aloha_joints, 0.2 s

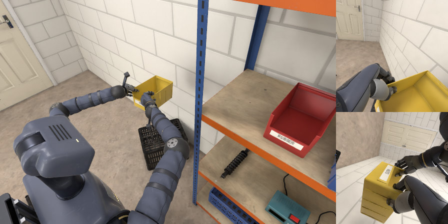R joints 93 -19 -109 55 -152 13 -172, 617 339 957, 85 31 -42, -31 95 7, 0, tips 16 39 124, 24 51 125, 5 51 126, -14 50 122, -27 49 109. L joints 56 74 -54 107 31 -77 139, 605 485 961, 74 -10 -66, -6 -99 8, 0, tips 14 -40 124, 21 -53 125, 5 -52 126, -12 -50 120, -27 -50 109. Torso joints 610. Camera 109 -393 1707, 46 55 -70, 71 -70 -8
[0.984, 1.288, -0.944, 1.868, 0.539, -1.342, 2.427, 0.00, 0.014, -0.040, 0.124, 0.021, -0.053, 0.125, 0.005, -0.052, 0.126, -0.012, -0.050, 0.120, -0.027, -0.050, 0.109, 1.619, -0.331, -1.895, 0.959, -2.646, 0.225, -3.005, 0.00, 0.016, 0.039, 0.124, 0.024, 0.051, 0.125, 0.005, 0.051, 0.126, -0.014, 0.050, 0.122, -0.027, 0.049, 0.109, 0.610]

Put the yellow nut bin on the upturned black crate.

[1.018, 1.297, -0.965, 1.874, 0.554, -1.344, 2.423, 0.00, 0.016, -0.069, 0.109, 0.019, -0.035, 0.117, 0.005, -0.048, 0.124, -0.012, -0.049, 0.120, -0.027, -0.050, 0.109, 1.635, -0.325, -1.892, 0.970, -2.648, 0.227, -2.994, 0.00, 0.017, 0.067, 0.111, 0.020, 0.040, 0.121, 0.005, 0.040, 0.120, -0.011, 0.042, 0.118, -0.027, 0.049, 0.109, 0.585]
